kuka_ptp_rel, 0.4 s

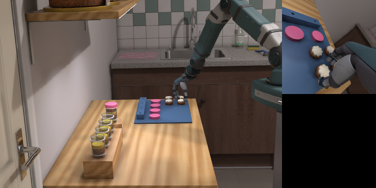R joints 80 49 100 -6 0, 181 -596 43, 0 0 -100, 18 -98 0, 50, tips 15 14 124, 21 79 125, 4 79 126. Torso joints 696. Base. Camera 1238 1236 643, -40 -88 -26, -91 42 -3

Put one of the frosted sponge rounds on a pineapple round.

PTP_REL {A1 0.01, A2 1.16, A3 -0.35, A4 -0.82, A5 0.00}
GRIP(50.2)
